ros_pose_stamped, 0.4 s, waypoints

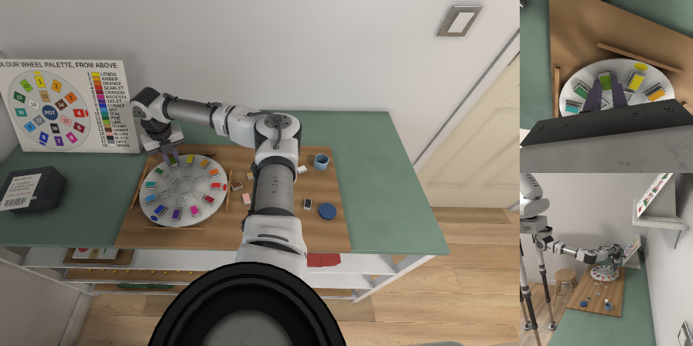R 793 211 47, 1 1 -100, 38 -93 0, 18. Base. Head -7 53. Camera 244 -9 668, 60 -7 -80, -12 -99 0
pose: {position: {x: 0.7933, y: 0.2109, z: 0.0472}, orientation: {x: -0.982, y: -0.191, z: -0.005, w: 0.003}}
gripper: {position: 0.0178}
base: {forward: 0.0000, left: 0.0000, turn_left: 0.000}
head: {pan: -0.121, tilt: 0.926}

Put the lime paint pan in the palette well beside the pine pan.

pose: {position: {x: 0.7921, y: 0.2120, z: 0.0396}, orientation: {x: -0.982, y: -0.191, z: -0.005, w: 0.002}}
gripper: {position: 0.0000}
